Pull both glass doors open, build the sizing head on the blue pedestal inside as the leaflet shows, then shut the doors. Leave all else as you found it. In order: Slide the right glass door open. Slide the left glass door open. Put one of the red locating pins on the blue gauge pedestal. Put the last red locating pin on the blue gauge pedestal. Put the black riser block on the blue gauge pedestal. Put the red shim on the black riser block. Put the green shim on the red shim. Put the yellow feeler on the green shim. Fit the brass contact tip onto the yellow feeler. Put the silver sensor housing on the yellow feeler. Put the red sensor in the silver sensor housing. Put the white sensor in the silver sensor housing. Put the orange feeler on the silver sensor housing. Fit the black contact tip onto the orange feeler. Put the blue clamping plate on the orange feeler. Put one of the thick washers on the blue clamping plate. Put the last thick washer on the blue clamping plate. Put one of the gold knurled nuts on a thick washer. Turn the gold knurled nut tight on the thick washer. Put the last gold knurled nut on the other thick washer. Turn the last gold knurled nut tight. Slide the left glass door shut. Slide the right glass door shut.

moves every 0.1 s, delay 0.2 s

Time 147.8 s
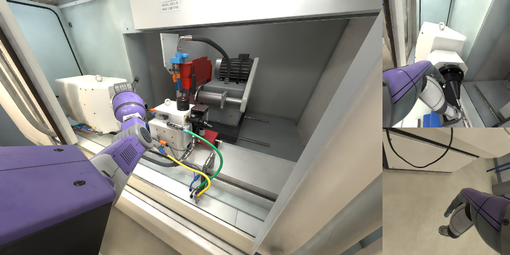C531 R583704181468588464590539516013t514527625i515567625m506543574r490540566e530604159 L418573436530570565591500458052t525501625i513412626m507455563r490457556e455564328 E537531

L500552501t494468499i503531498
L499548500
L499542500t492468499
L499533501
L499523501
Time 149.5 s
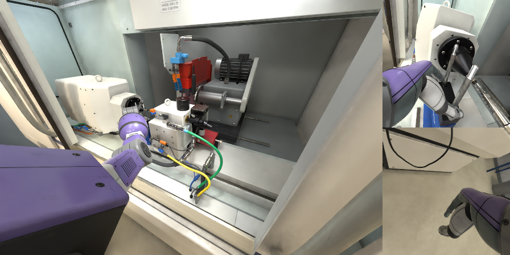C531 R583704181468588464590539516013t514527625i515567625m506543574r490540566e530603158 L418597435529569566591500460052t523500625i514410626m507455563r490457556e454573324 E537531

L500500500500500500500
hold
L499500500
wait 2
L499503500t496482501i502518500
L498507500499502501500t500498500i500502500
L498510499499503501500t500501500i500499500
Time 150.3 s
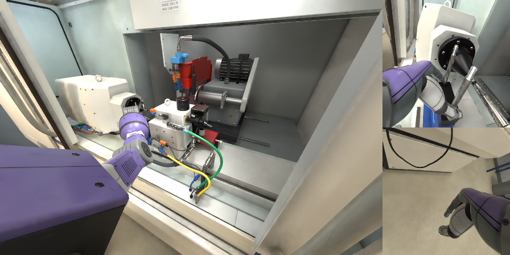C531 R583704181468588464590539516013t514527625i515567625m506543574r490540566e530603158 L419597435529569566592500460052t522500625i514410626m507455563r490457556e454573324 E537531

Lt499501500i500498500
Lt499501500i500498500
Lt499501501i500498501
Lt496506500i500492499m500501504r500501503
Lt493507499i500492499m500502507r500501505
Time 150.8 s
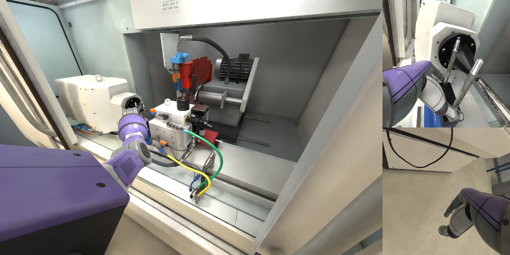C531 R583704181468588464590539516013t514527625i515567625m506543574r490540566e530603158 L418600435530570565591500458058t523504624i514407626m507455563r490457556e453573323 E537531

Lt492506498i501493498m500502508r500501505
Lm500500506r500501506
Lt498500500m500499504r500501505
Lr500501504
L498495498i500499500m500500502
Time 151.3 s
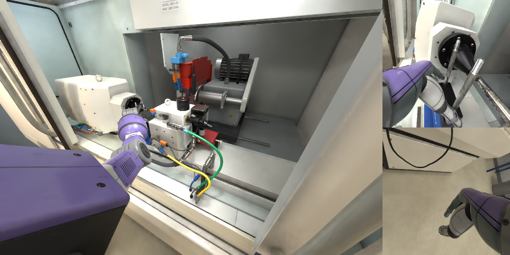C531 R583704181468588464590539516013t514527625i515567625m506543574r490540566e530603158 L418600435530570565591500458070t515512623i515397625m507457572r490459563e453573323 E537531

L495485493
L492473487499500500500t500499500
L489464481
L489457479
L491453482
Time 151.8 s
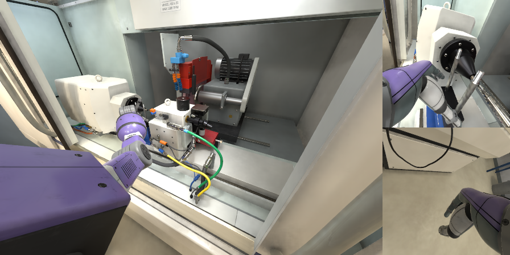C531 R583704181468588464590539516013t514527625i515567625m506543574r490540566e530603158 L416592431530570564591500458069t515510623i515396624m507456574r490460566e454575322 E537531

L494450488
L497450493
L498452496
L498454497
L498462497
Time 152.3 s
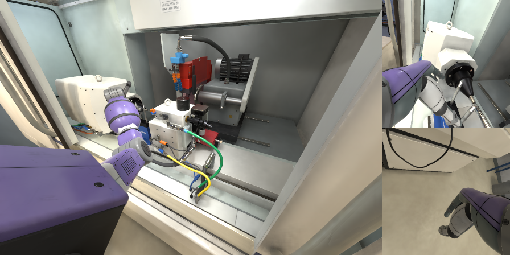C531 R583704181468588464590539516013t514527625i515567625m506543574r490540566e530603158 L412568424530570564591500458069t515510623i515396624m507456574r490460566e454569326 E537531

L499469498
L499478499
hold
L500498500
hold
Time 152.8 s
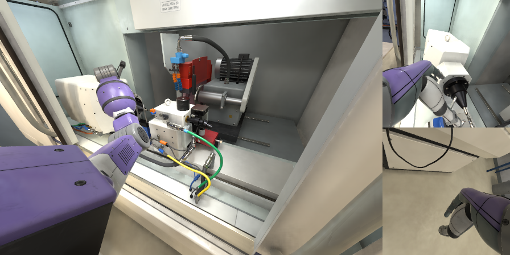C531 R583704181468588464590539516013t514527625i515567625m506543574r490540566e530603158 L412551423530571564591500458069t515510623i515396624m507456574r490460566e452561329 E537531

hold
B499501501
B497506506
B492514513
B488522520
B484528526
B482532530
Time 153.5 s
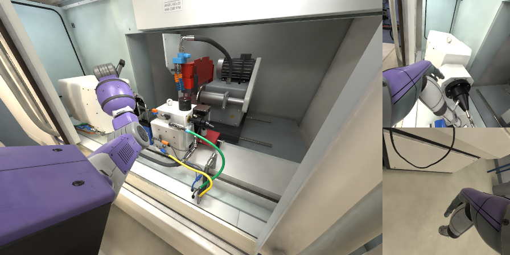C531 R583704181468588464590540516013t514527625i515567625m506543574r490540566e528603159 L411551423530571564591500458069t515510623i515396624m507456574r490460566e449561329 E537531

B480534532
B480533532
B482531530
B484527526
B488522520
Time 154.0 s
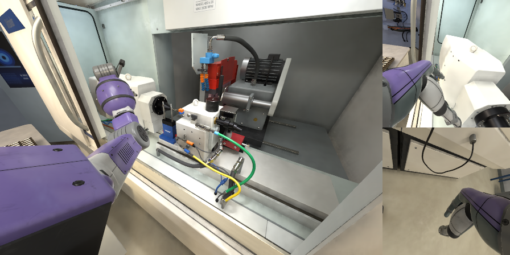C531 R583704181468588464591539516013t514527625i515567625m506543574r490540566e529603159 L412551423530571564591500458069t515510623i515396624m507456574r490460566e450561328 E537531

B492514513
B497507506
hold
hold
L501500500
